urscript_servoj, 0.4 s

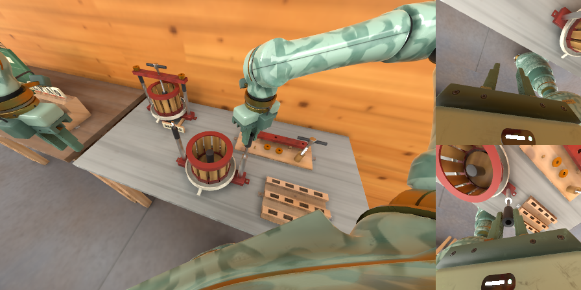R joints 124 50 -117 127 129 -90 86, 375 -208 1062, 0 0 -100, 21 -98 0, 21. L joints 112 51 -101 101 136 -109 59, 479 270 1094, 0 0 -100, -41 -91 0, 36. Torso joints 362. Base. Camera 129 -24 1393, 59 -20 -78, -32 -95 0
servoj([2.1653, 0.8765, -2.0431, 2.2155, 2.2430, -1.5790, 1.4958]) # right
rq_move(206) # right
servoj([1.9578, 0.8918, -1.7660, 1.7563, 2.3691, -1.9093, 1.0352]) # left
rq_move(171) # left
set_torso([0.362])
set_base([0.000, 0.000, 0.0000])

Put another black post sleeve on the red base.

servoj([2.0847, 0.8630, -2.0938, 2.2232, 2.0969, -1.4865, 1.4958]) # right
rq_move(253) # right
servoj([1.9603, 0.8925, -1.7659, 1.7572, 2.3715, -1.9112, 1.0364]) # left
set_torso([0.361])
set_base([0.000, 0.000, 0.0004])
